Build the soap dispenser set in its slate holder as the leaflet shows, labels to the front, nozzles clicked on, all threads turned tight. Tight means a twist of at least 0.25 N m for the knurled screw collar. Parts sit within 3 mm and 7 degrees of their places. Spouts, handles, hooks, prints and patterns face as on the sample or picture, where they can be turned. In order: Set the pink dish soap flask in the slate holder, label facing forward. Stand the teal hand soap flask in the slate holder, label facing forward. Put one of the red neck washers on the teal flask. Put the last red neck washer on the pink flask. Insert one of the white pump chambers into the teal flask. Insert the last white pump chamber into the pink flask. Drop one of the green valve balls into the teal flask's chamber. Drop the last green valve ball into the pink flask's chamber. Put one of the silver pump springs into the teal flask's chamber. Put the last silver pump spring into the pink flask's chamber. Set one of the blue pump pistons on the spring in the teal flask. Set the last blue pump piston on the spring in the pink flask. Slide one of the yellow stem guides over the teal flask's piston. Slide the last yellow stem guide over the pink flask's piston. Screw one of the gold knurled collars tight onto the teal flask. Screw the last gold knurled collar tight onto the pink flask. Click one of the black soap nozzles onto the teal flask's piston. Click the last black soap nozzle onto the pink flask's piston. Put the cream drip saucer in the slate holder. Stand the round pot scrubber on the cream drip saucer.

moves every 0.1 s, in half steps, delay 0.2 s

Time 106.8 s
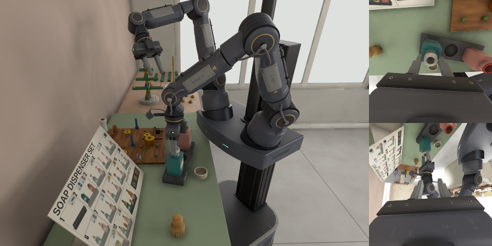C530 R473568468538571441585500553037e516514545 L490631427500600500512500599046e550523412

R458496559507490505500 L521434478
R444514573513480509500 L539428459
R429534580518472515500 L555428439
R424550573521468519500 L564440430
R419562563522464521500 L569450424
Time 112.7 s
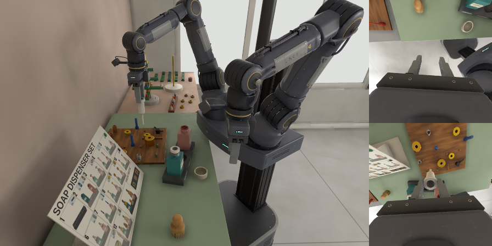C530 R457595466500600500513500599035e505514522 L533598377500600500512500599046e599514411

R615490508500504497500
R614496515
R607504519500502500500
R599516523500502500500
R577528523
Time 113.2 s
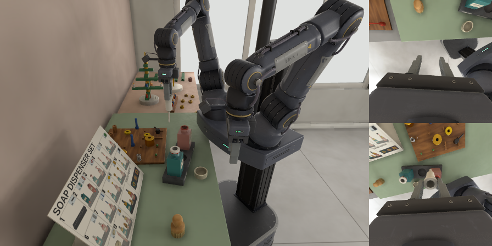C530 R483593467500600500516500599035e515512535 L533598377500600500512500599046e599514411

R547532516
R521526508
R508512503
R502502501
hold
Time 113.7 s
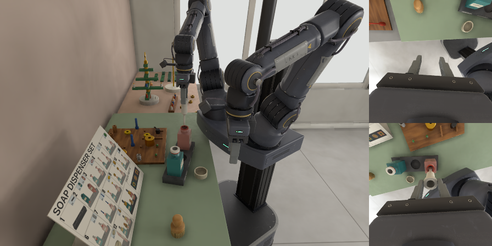C530 R500599470500600500517500599035e518512541 L533598377500600500512500599046e599514411

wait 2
R502516501
R504534501
R503548502
R502554501
R502558501
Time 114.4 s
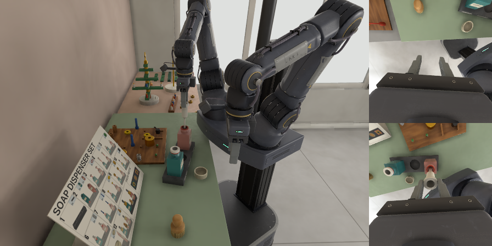C530 R500604470500600500517500599035e518512540 L533598377500600500512500599046e599514411

R502560501
R500558503
R500558503
R502556501
R502552501
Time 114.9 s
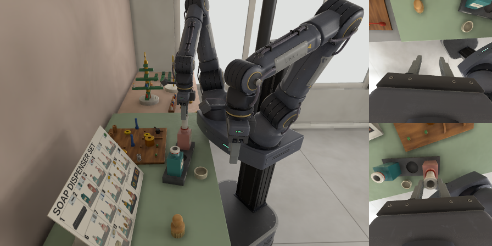C530 R500618470500600500517500599035e515511530 L533598377500600500512500599046e599514411

R502540501
R500526503500500500510
R500514503
hold
R502500501
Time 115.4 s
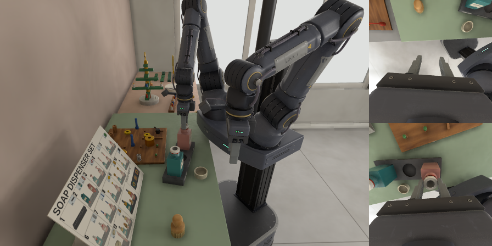C530 R500630470500600500517500599035e511512520 L533599377500600500512500599046e599514411

hold
hold
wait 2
R502482501
R496466499
R477462491
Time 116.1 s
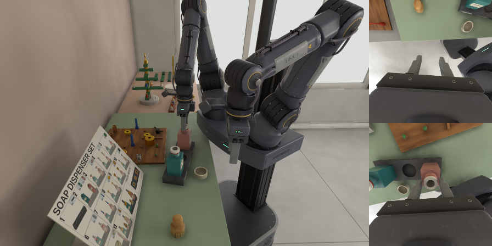C530 R500631470500600500517500599045e511512520 L533599377500600500512500599046e599514411

R454468482500500500481
R430490470
R418516467
R415540464
R421552466
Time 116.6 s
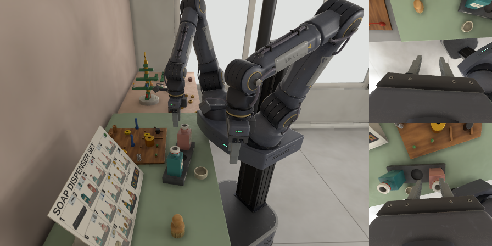C530 R489625466500600500517500599045e510513521 L533598377500600500512500599046e599514411

R430564470
R440574475499498502500
R455580480
R469578488
R486562495
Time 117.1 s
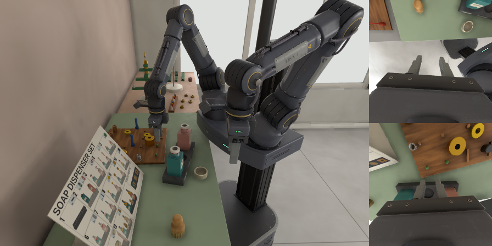C530 R470641457500600500516500599026e496521504 L533598377500600500512500599046e599514411

R496542499
R500520500
hold
hold
hold
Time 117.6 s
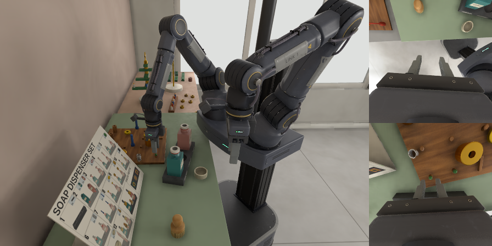C530 R467653456500600500516500599026e489529494 L533599377500600500512500599046e599514411

R500516503
R500532503
R500538503
R502530501
R502516501
hold
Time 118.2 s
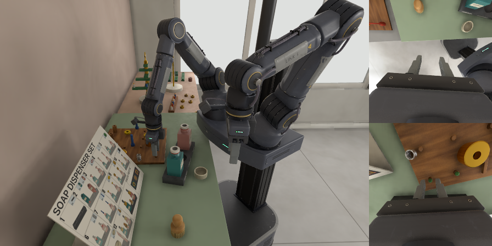C530 R467658456500600500516500599026e487532491 L533599377500600500512500599046e599514411

hold
R500498503500500500482
R502500501
hold
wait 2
R500500503
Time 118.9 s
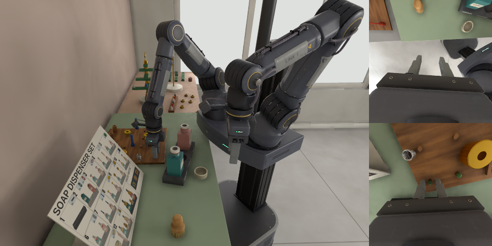C530 R467660456500600500516500599026e487533490 L533599377500600500512500599046e599514411

hold
R500500503500500500497
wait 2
R502482501
R503460500
R509432491
R516414484
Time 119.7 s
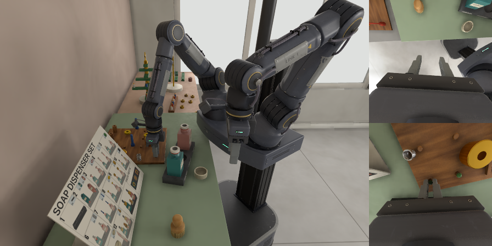C530 R467659456500600500516500599010e487533491 L533599376500600500512500599046e599514411

R526404470500502500500
R534406458
R543414450500502500500
R550422443500502500500
R555432436500502500500
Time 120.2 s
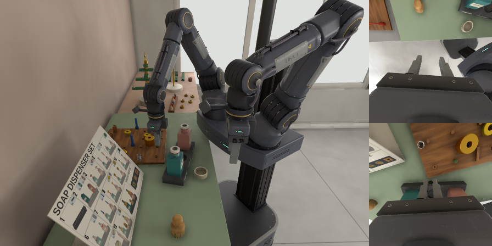C530 R472638450500600500517500599010e497523498 L533598377500600500512500599046e599514411

R557442430
R558464431500502500500
R553486439
R537508458
R518522478
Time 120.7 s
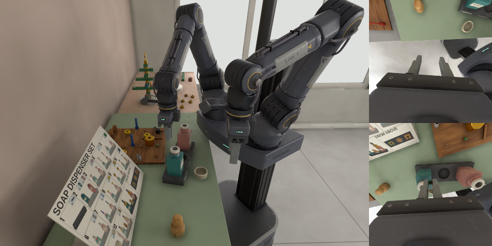C530 R486622433500600500519500598010e506519495 L533599376500600500512500599046e599514411

R505520496
hold
hold
hold
hold
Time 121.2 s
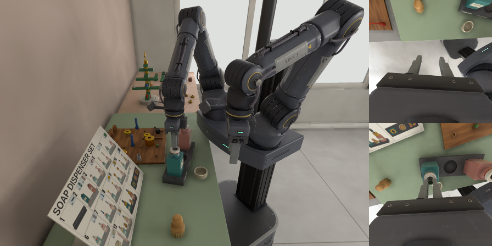C530 R491626427500600500519500598010e508522489 L533599376500600500512500599046e599514411

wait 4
R500504503
R499510502
R499514502
R500512503500500500511
R502508504
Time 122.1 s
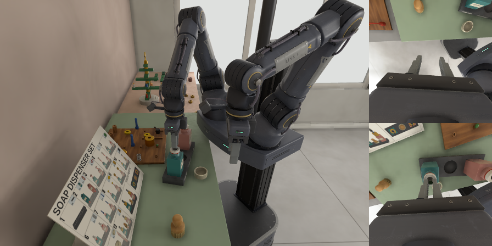C530 R491626427500600500519500598010e508522488 L533599376500600500512500599046e599514411

hold
hold
hold
hold
hold
